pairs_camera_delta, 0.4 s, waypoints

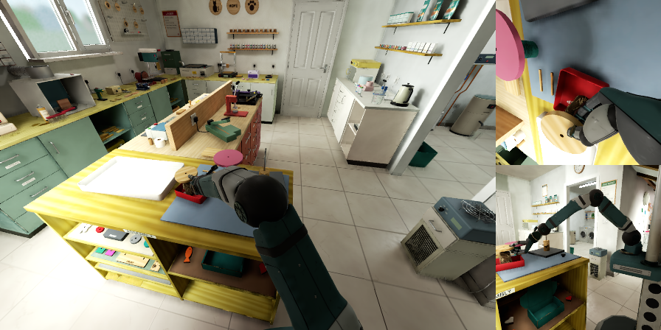R -270 65 853, -67 -42 62, 11 76 64, 5, tips 15 36 124, 21 57 126, 5 56 125. Base. Head 0 36. Camera 1537, 0 -81 -59

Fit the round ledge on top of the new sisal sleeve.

position x=+131 y=-62 z=-32 rotation rx=-0.2 ry=+7.6 rz=+5.2 grip=-5 thumb thumb_x=+5 thumb_y=+39 thumb_z=-22 index index_x=-2 index_y=-28 index_z=-15 middle middle_x=+0 middle_y=-13 middle_z=-8 | base forward=+0 left=+0 turn_left=+0.0
